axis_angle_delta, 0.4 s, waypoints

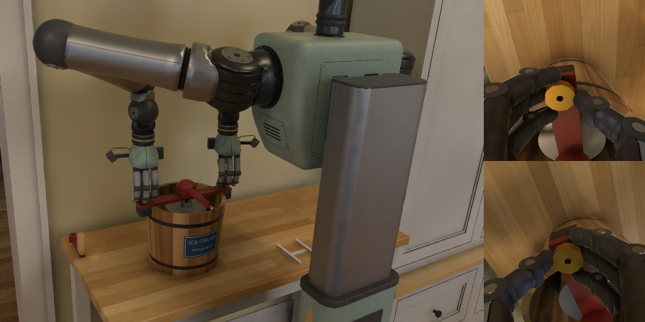R 388 38 231, 0 0 -100, -96 27 0, 24, tips 0 -18 145, 23 14 145, 0 23 147, -23 14 146. L 387 299 233, 0 1 -100, 98 -20 -1, 23, tips 0 17 144, 23 -12 145, 0 -24 147, -23 -13 145. Base. Camera -790 783 806, 78 -53 -35, -54 -84 6

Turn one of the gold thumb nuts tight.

right position: 0.1 -0.2 0.0; rotation: 0.00 0.00 -1.00 52.4; gripper: 0.8; thumb: 0.0 0.4 -0.1; index: 0.0 0.0 0.0; middle: 0.0 -1.1 -0.3; ring: 0.0 0.0 0.0
left position: -0.2 -0.3 0.0; rotation: 0.00 0.01 -1.00 54.8; gripper: 0.8; thumb: 0.0 -0.6 -0.2; index: 0.0 0.0 0.0; middle: 0.0 1.2 -0.3; ring: 0.0 0.0 -0.1
base: 0.0 0.0 0.0
